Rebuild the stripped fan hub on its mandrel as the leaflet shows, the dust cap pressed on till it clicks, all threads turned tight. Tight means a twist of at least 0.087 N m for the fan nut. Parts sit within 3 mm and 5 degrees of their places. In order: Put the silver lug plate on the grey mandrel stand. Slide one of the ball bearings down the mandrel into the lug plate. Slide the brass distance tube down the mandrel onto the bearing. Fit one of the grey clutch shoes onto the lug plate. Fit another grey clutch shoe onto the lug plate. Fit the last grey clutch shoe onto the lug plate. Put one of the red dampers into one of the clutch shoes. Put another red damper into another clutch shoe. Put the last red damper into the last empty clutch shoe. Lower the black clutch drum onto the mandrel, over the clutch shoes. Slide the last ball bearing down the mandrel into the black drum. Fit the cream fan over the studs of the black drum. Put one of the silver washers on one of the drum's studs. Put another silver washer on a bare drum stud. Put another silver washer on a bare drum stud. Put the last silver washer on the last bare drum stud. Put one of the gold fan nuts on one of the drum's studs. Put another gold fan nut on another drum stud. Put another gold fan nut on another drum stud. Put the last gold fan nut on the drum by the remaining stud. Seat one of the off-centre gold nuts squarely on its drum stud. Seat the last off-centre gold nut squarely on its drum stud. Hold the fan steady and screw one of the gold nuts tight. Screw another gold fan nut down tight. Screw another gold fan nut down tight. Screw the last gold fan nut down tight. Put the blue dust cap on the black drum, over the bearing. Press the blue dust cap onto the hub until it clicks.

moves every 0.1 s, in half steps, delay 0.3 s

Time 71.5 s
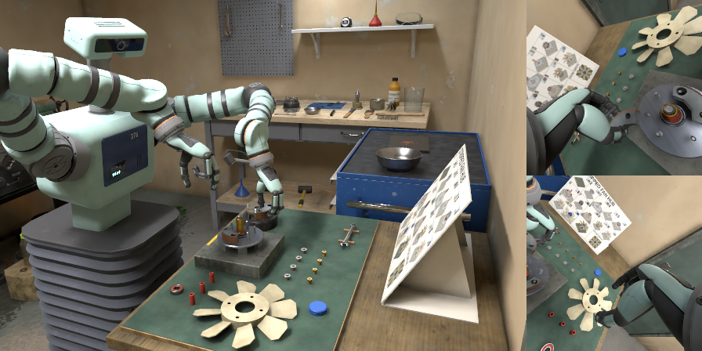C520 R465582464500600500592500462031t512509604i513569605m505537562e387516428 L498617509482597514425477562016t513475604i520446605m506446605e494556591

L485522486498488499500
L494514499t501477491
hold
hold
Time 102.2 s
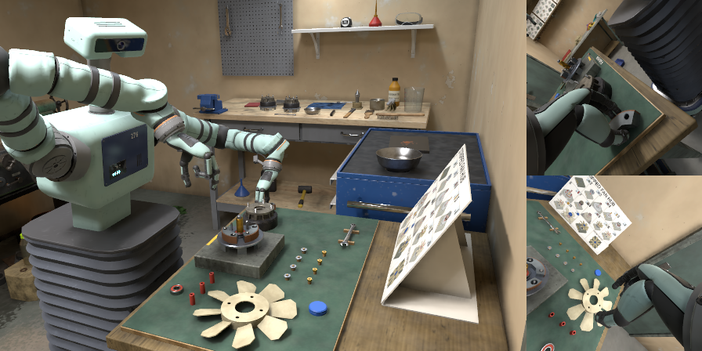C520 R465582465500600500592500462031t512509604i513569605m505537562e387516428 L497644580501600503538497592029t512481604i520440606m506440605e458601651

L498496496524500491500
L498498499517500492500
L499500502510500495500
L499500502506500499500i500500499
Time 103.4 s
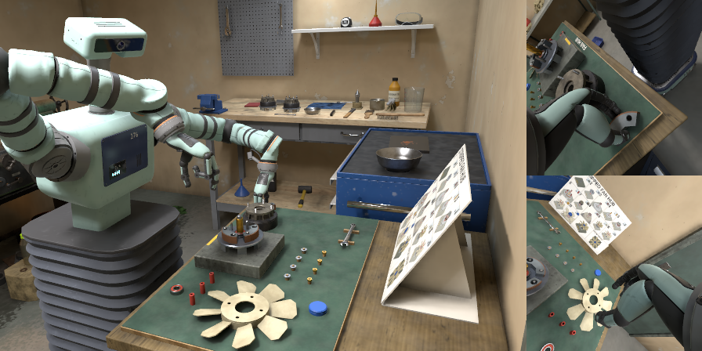C520 R465582465500600500592500462031t512509604i513569605m505537562e387516428 L497643580513594531536466587030t512482604i520439605m506440605e466595648

hold
hold
Lt500497500i500503500m500503500
Lt500495500i500505500m500505500
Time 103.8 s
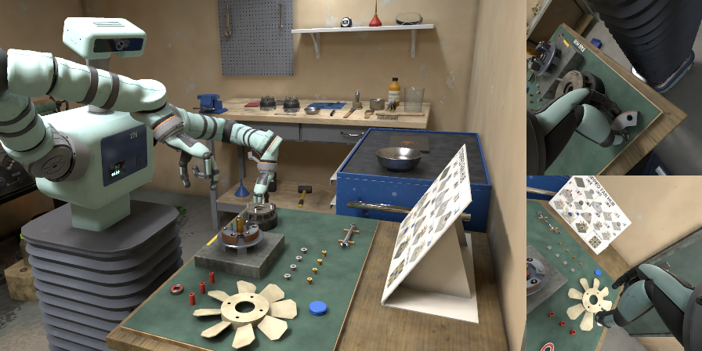C520 R465582464500600500592500462031t512509604i513569605m505537562e387516428 L497643580514594531539466586029t512482604i520440605m506440605e466595647

hold
L500502504t500495500i500505500m500505500
Lt500501500i500505500m500505500
Lt501496499i499502499m499502499
Lt502485495i499506498m499506497
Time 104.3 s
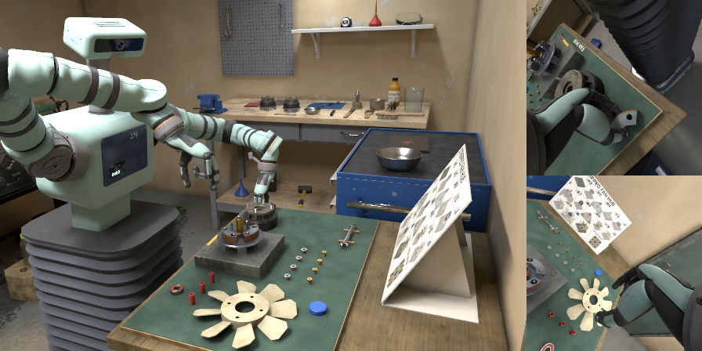C520 R465582464500600500592500462031t512509604i513569605m505537562e387516428 L498643580514594531539466586022t513478605i520444605m506444605e466595647

Lt503474491i498509497m499509496
L499496502t503474490i498511496m499511495
L499484502i498512496
L498470499500502500500t502477491i499513496m500513495
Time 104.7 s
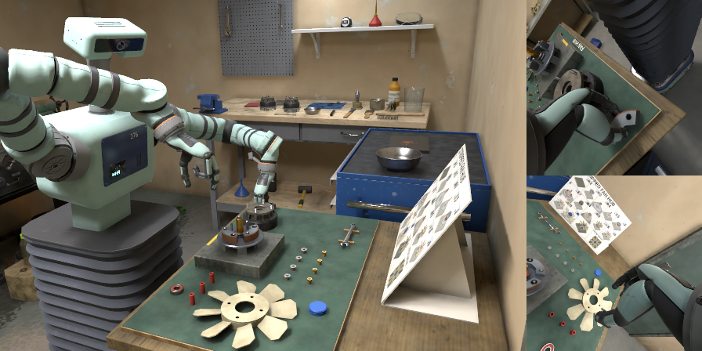C520 R465582465500600500592500462031t512509604i513569605m505537562e387516428 L498643580514594531539466586018t513476604i520446605m505446605e466595647

L495444492500508500500
L493426484500516500500t501477491e524466491
L490432478499526502500e528476482
L490446470499532502500
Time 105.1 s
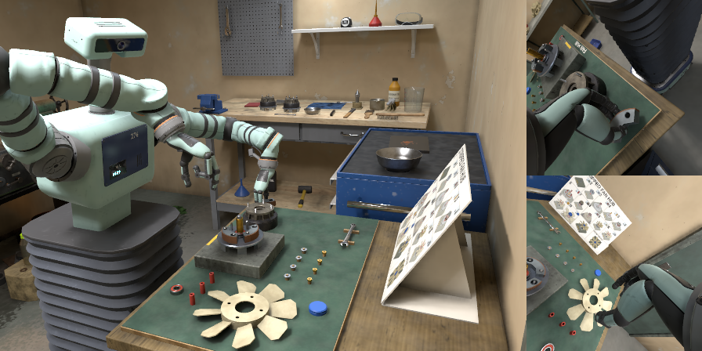C520 R465582465500600500592500462031t512509604i513569605m505537562e387516428 L498639580514594531540466585016t513474604i520445605m505446605e466593648

L491460469499534502500
L488470469499536502500
L488478469499536502500
L488482469499536502500
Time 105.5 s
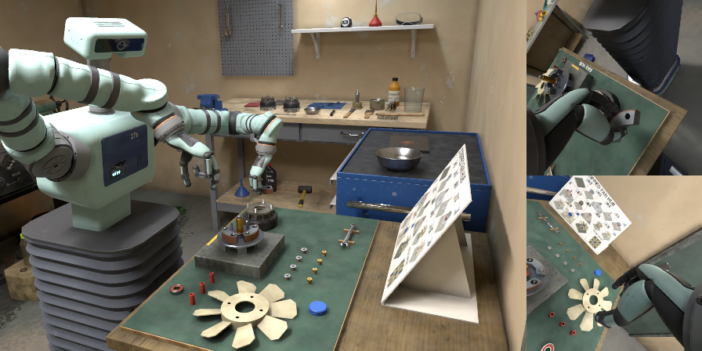C520 R465582465500600500592500462031t512509604i513569605m505537562e387516428 L496626574520594527557466575016t512474604i521446605m506446606e472587644

L488486469499536502500
L488490469497536501500
L490492470499534502500
L490492470498534503500
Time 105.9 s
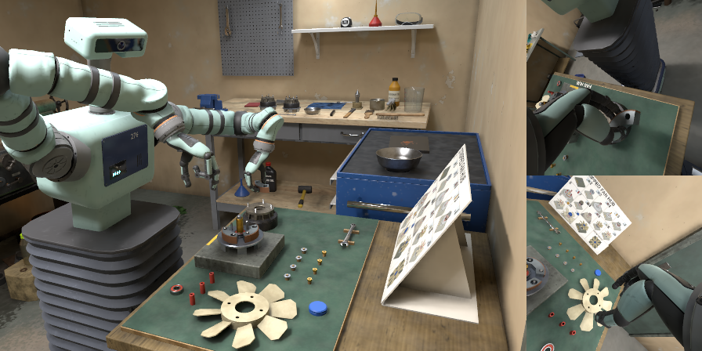C520 R465582465500600500592500462031t512509604i513569605m505537562e387516428 L494622567526595520576468556016t512474604i521446605m506446606e478586637

L488492469498536503500
L488492469499536502500t504477491m498514493e522508457
L491492469500534500500e520508456
L491492469499534502500
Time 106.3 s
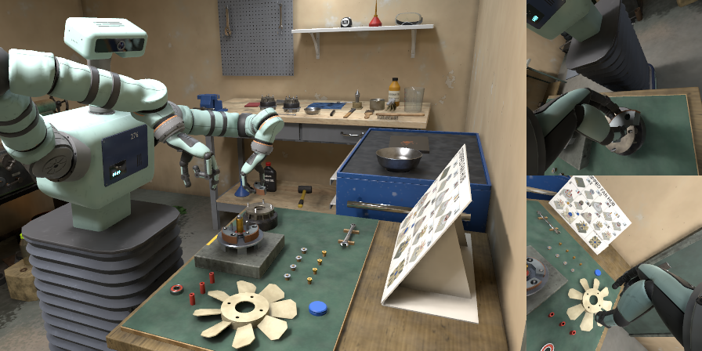C520 R465582465500600500592500462031t512509604i513569605m505537562e387516428 L493620560528595511589470534016t512474604i521446605m506446606e483587630

L490492470499536502500
L489492472499536502500
L490492470499536502500
L490492470500536500500e517476461
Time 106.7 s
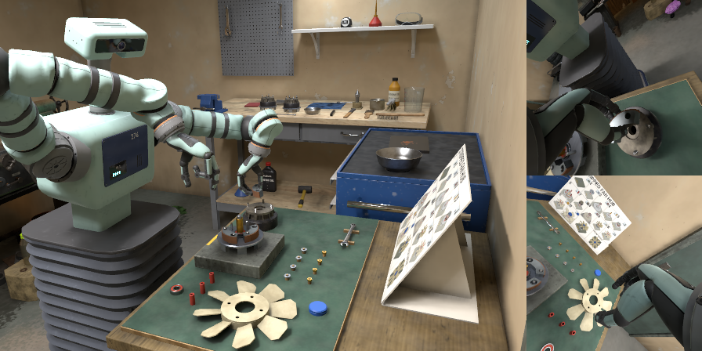C520 R465582465500600500592500462031t512509604i513569605m505537562e387516428 L491619553529596503595471508016t513475604i521446605m504446605e488587621

L490492470500536500500e517470461
L490492470501534503500e513474459
L490492470501534503500e512476458
L490490470500536500500e511474460
